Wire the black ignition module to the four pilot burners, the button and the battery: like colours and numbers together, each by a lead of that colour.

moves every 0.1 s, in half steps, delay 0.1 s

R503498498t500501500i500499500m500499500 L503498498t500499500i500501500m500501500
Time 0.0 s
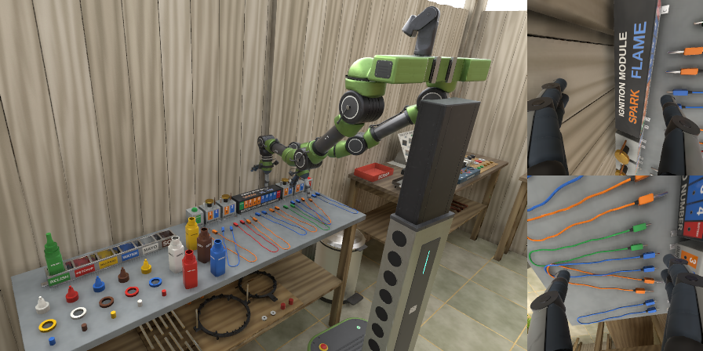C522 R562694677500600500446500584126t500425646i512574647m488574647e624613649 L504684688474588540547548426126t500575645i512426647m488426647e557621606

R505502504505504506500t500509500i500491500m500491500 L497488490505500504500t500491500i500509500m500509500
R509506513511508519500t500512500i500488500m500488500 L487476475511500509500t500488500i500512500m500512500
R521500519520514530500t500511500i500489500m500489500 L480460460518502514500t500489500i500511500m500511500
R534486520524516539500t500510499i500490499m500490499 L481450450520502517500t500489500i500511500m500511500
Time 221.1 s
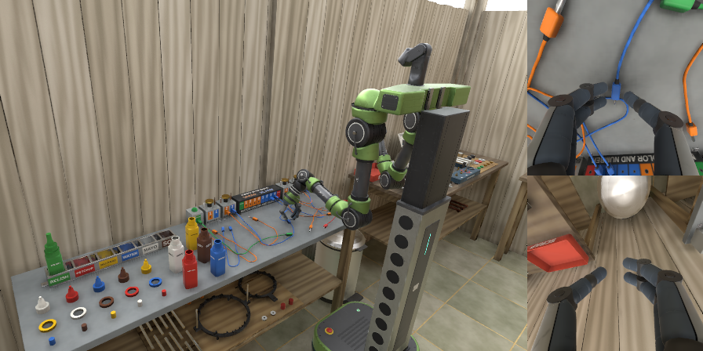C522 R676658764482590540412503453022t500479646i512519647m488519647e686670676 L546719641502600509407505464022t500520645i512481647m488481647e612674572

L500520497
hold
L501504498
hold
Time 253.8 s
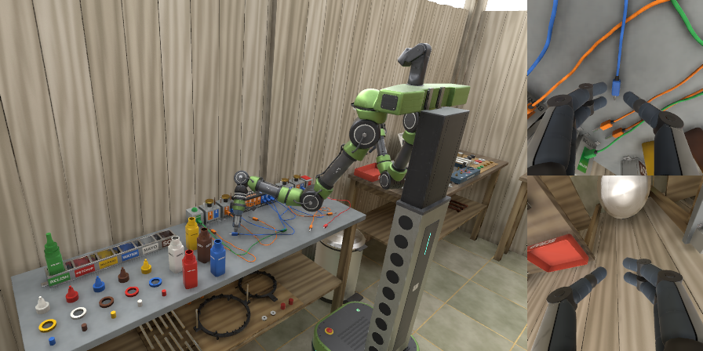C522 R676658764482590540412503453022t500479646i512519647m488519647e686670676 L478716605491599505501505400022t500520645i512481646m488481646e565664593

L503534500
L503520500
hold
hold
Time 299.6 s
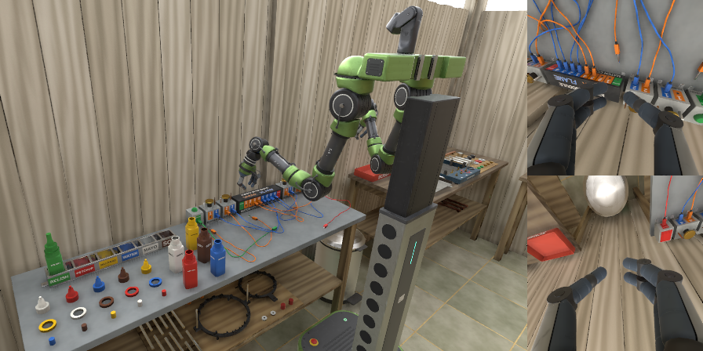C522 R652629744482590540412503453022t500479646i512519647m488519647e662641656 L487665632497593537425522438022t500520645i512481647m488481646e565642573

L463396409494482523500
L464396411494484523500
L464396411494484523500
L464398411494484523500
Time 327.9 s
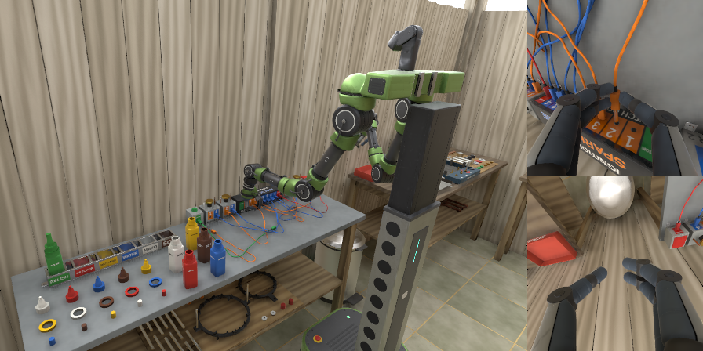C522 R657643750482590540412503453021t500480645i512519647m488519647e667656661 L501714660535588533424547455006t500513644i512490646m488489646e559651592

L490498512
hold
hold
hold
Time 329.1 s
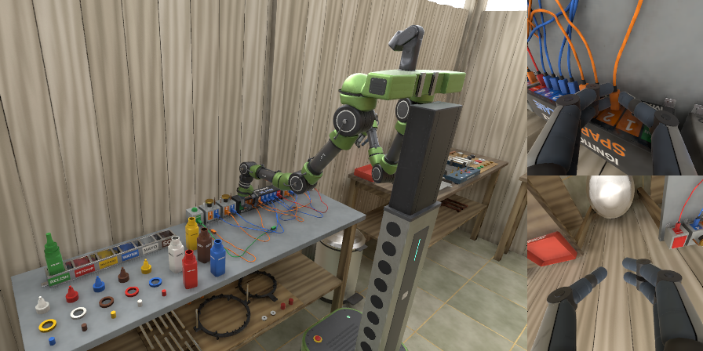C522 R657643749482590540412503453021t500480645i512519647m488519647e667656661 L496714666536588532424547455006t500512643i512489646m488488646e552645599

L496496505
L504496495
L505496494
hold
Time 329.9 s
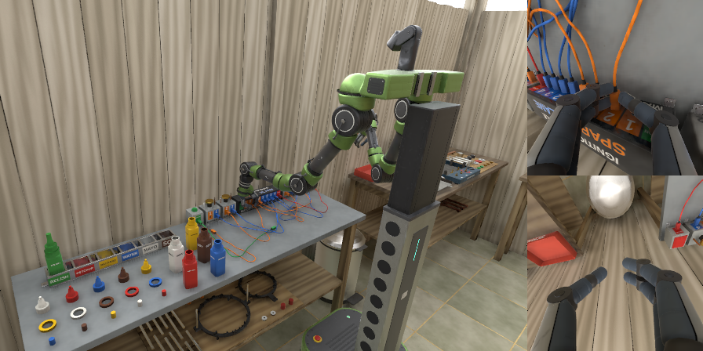C522 R657643750482590540412503453021t500480645i512519647m488519647e667656661 L496714666535588533424547455006t500512643i512490646m488489646e553647597

Lt500498499i500501498m500502498
Lt500507502i500492500m500494500
L504498495t500508502i500491500m500492500
Lt500508502i500491501m500492501
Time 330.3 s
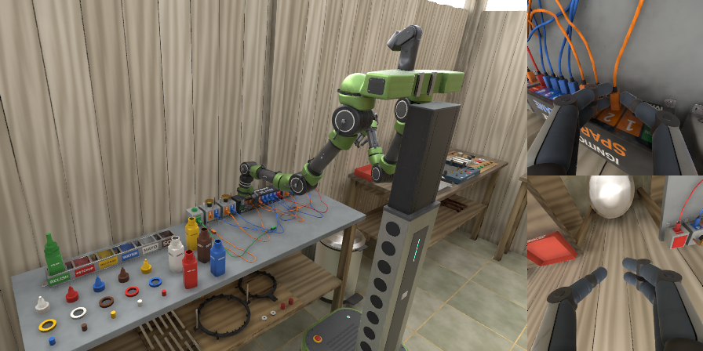C522 R657643750482590540412503453021t500480645i512519647m488519647e667656661 L496714666535588533424547455016t500517645i512484646m488484646e553647597

Lt500504501i500496501m500496501
Lt500501500m500499500
L500496497t500499500i500501500
L497480487i500501500
L493460474499500502500
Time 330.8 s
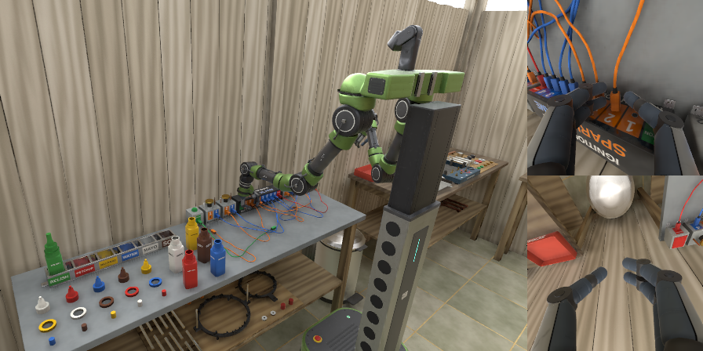C522 R657643750482590540412503453021t500480645i512519647m488519647e667656661 L496713665535588533424547455023t500521646i512480647m488481646e554647596

L482448449496498505500
L468450428495496509500
L446466408491492514500
L427482397488490518500
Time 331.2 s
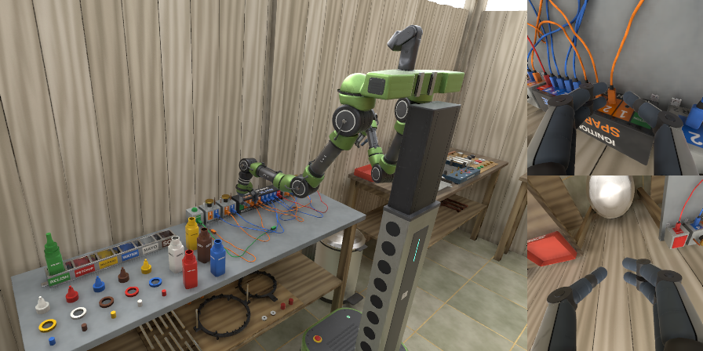C522 R657643750482590540412503453021t500480645i512519647m488519647e667656661 L492705656531590531423543453022t500520646i512481647m488481646e555650591

L416494391485490519500
L410498391484490520500
L410500391484490520500
L412498390484488520500
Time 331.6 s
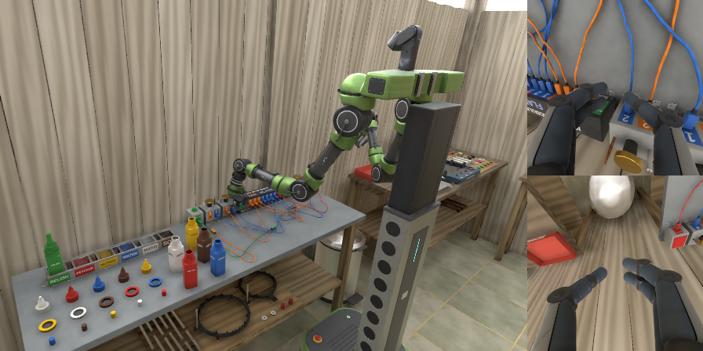C522 R657643750482590540412503453021t500480645i512519647m488519647e667656661 L477704638519595525422530445022t500520646i512481647m488481646e553650586

L412498390484488520500
L413498391482488522500
L420498399484490520500
L431500413486492517500
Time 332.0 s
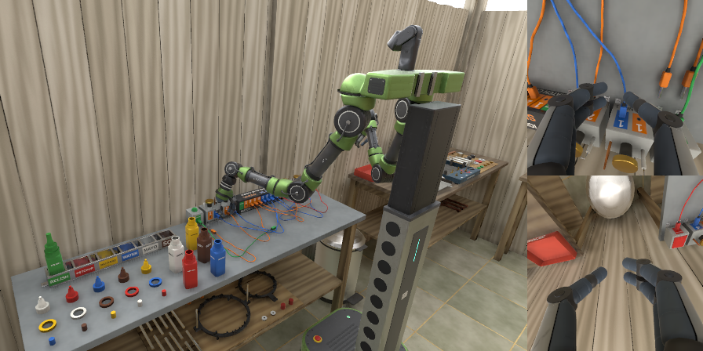C522 R657643750482590540412503453021t500480645i512519647m488519647e667656661 L461704618506598516424515437022t500520646i512481647m488481646e549649583

L449498436490494512500
L467498458494496508500
L485498477496498505500
hold
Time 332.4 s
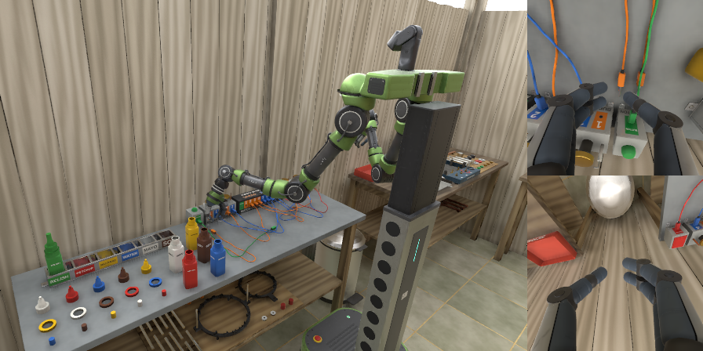C522 R657643750482590540412503453021t500480645i512519647m488519647e667656661 L452704607499599511425506434022t500520646i512481647m488481646e546648581

hold
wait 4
L503498500
hold
hold
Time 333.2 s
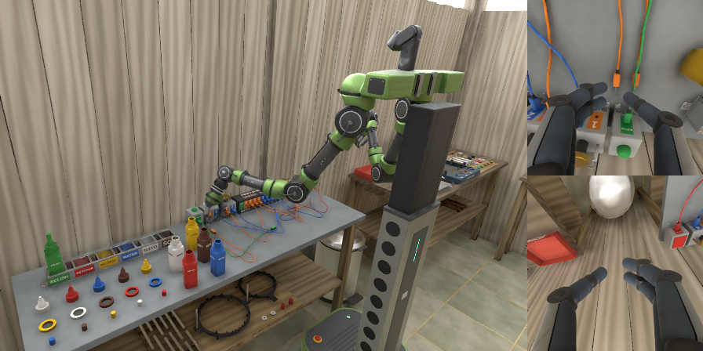C522 R657643750482590540412503453021t500480645i512519647m488519647e667656661 L451704607498599510425506434022t500520646i512481647m488481646e546648581

L503514500
L502532501
L503550500
L502558501
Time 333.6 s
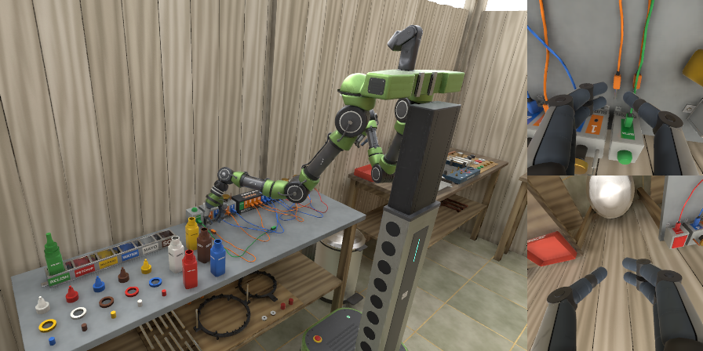C522 R657643750482590540412503453021t500480645i512519647m488519647e667656661 L452709607498599510425506434022t500520646i512481647m488481646e546648581

L503558500
L501552498
L501544498
L501534498
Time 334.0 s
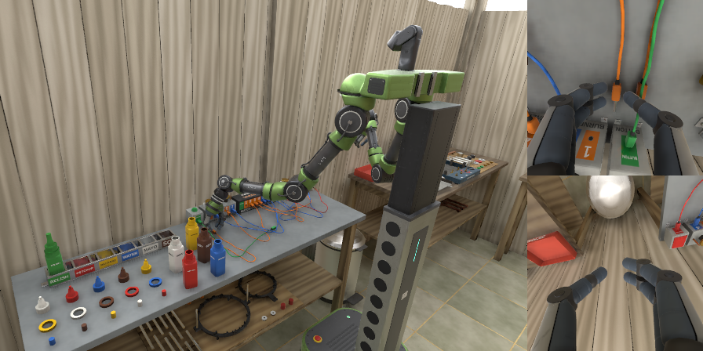C522 R657643750482590540412503453021t500480645i512519647m488519647e667656661 L452719607499599510425506434022t500520646i512481647m488481646e545648582

L503520500
hold
hold
L503504500498500499500
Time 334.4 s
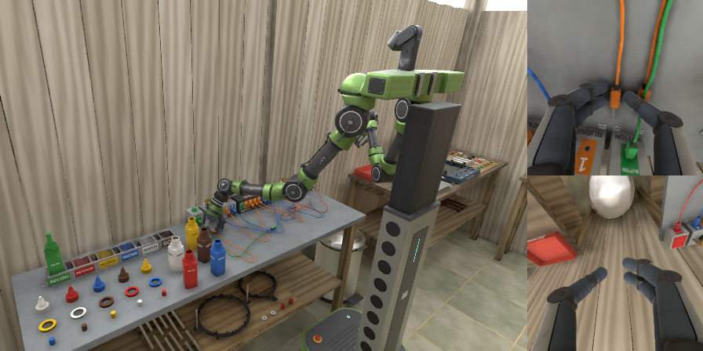C522 R657643750482590540412503453021t500480645i512519647m488519647e667656661 L451721607498599510425505434022t500520645i512481647m488481646e545647582

hold
hold
Lt500497500i500504500m500504500
Lt500496500i500505500
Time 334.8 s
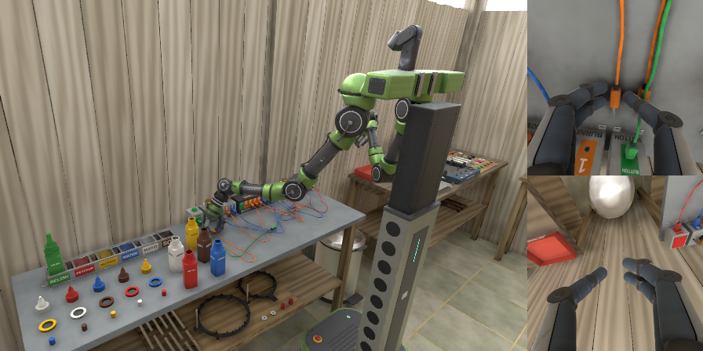C522 R657643750482590540412503453021t500480645i512519647m488519647e667656661 L451721607498600509425505434021t500519645i512482647m488481646e544647582

Lt500496500i500505500m500504500
L504502498t500496500i500505500m500504500
Lt500496500i500505500m500504500
Lt500496500i500506500m500504500
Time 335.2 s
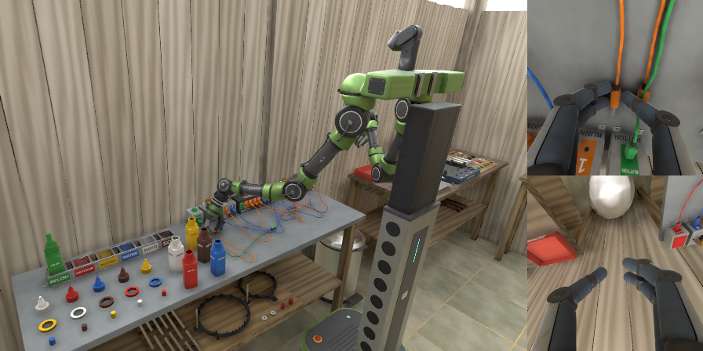C522 R657643750482590540412503453021t500480645i512519647m488519647e667656661 L451721607498600509425505434011t500516646i512488647m488487647e544647582

Lt500501500i500501499m500502500
Lt500490496i500509496m500508497
Lt500480490i500517492m500515493
Lt500472485i500522489m500521490
Li500522490
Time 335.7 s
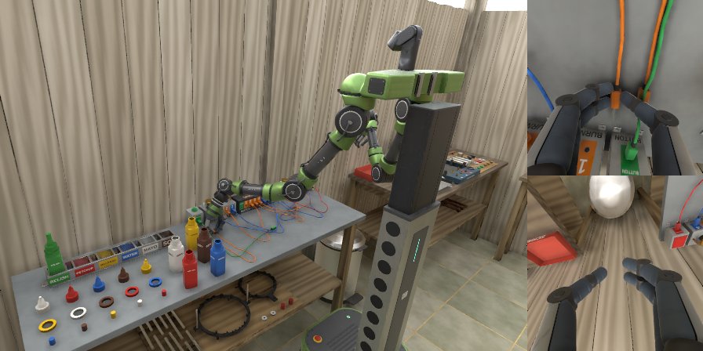C522 R657643750482590540412503453021t500480645i512519647m488519647e667656661 L452721607498600509425505434007t500513644i512489646m488488646e544647582

L505488497t500475487
L508474493
L512458489t500478489i500520491m500518492
L514450486t500483492i500516493m500514494
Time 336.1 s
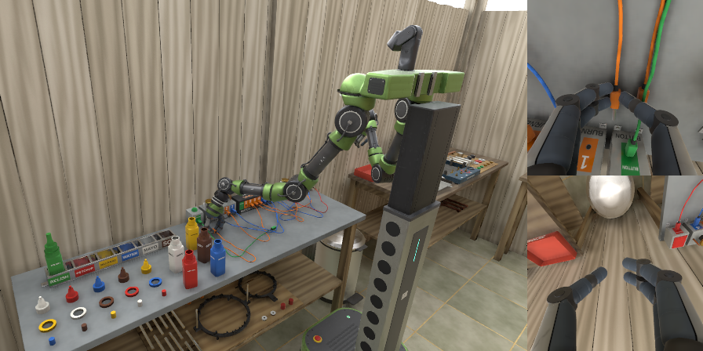C522 R657643750482590540412503453021t500480645i512519647m488519647e667656661 L452718607498600510425505434007t500513644i512489647m488488646e546648581

L514454486
L510464488
L506480492
hold
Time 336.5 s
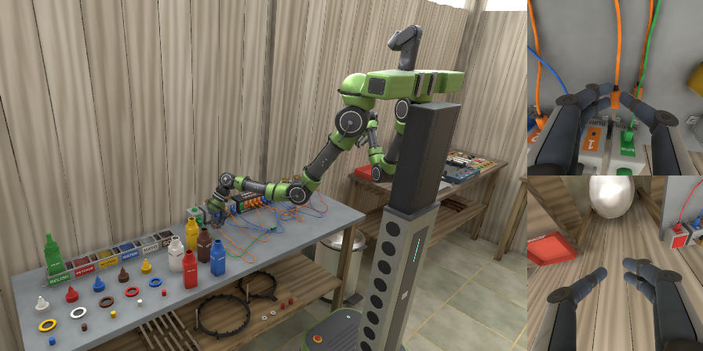C522 R657643750482590540412503453021t500480645i512519647m488519647e667656661 L454712605498600510425505434008t500513644i512489647m488488646e549650580

hold
hold
hold
L502476504
L501450508499502502500
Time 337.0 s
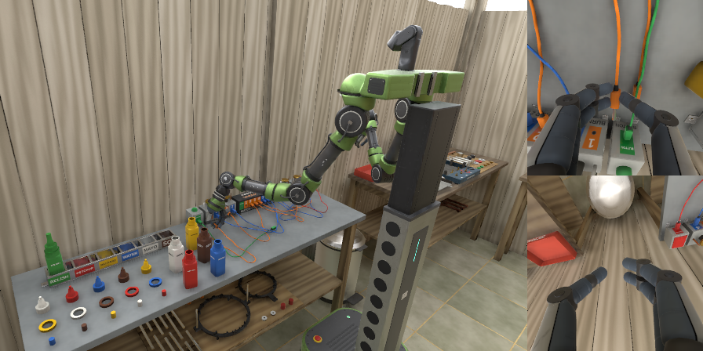C522 R657643750482590540412503453021t500480645i512519647m488519647e667656661 L454710605499600509425505434008t500513644i512489647m488488646e549650580

L500414516499502504500
L499390520496504505500
L501370524498504506500
L500360526497504507500t500480490i500518492m500516493
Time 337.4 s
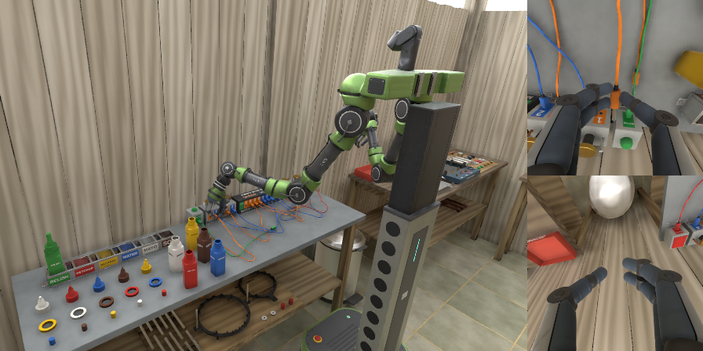C522 R657643750482590540412503453021t500480645i512519647m488519647e667656661 L454691609495600508424502435007t500513644i512489647m488488646e548649581

L502356523498504509500t500477489i500520491m500518492
L504354521498504509500t500475487i500522490m500520491
L506352518500502510500
L509354515500500513500i500522489
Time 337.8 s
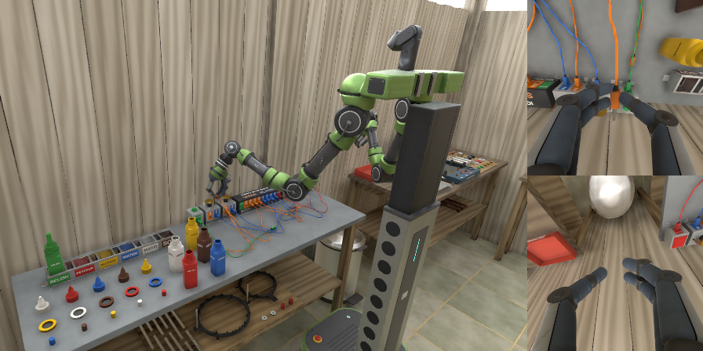C522 R657643750482590540412503453021t500480645i512519647m488519647e667656661 L454668612490599507423497437007t500513644i512488647m488488646e545647585

L511354514500500516500
L513354513501502518500
L514354514501502524500
L516354513502502530500
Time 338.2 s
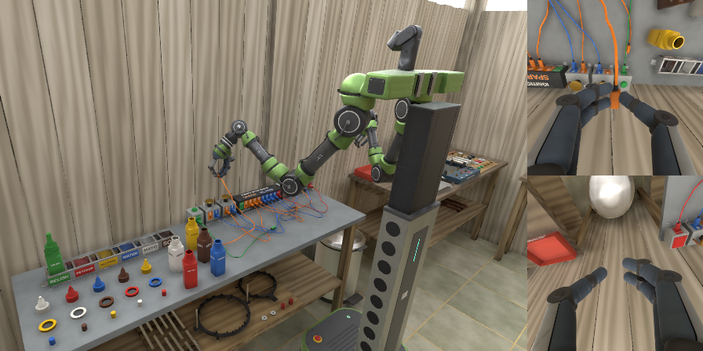C522 R657643750482590540412503453021t500480645i512519647m488519647e667656661 L455642615479597508423488437007t500513644i512488647m488488646e541643589

L517356511502504532500
L515354510501506534500
L517356508502506535500
L516354505502506535500
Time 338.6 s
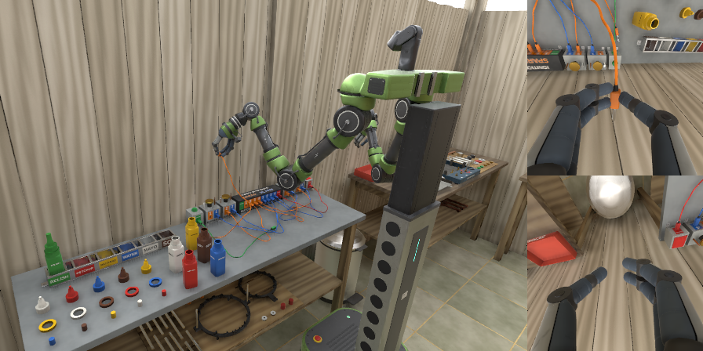C522 R657643750482590540412503453021t500480645i512519647m488519647e667656661 L457617617460591510425473439007t500513644i512488647m488488646e538639595

L517356504502508535500
L519358502499508536500
L517366501499508533500
L516374500500508528500
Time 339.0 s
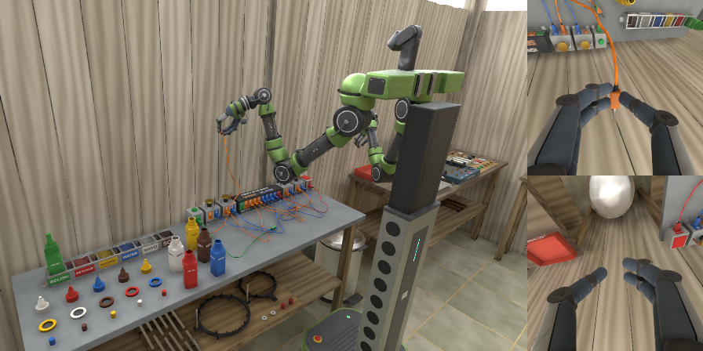C522 R657643750482590540412503453021t500480645i512519647m488519647e667656661 L460592618442580512430458442007t500513644i512488647m488488646e534633601

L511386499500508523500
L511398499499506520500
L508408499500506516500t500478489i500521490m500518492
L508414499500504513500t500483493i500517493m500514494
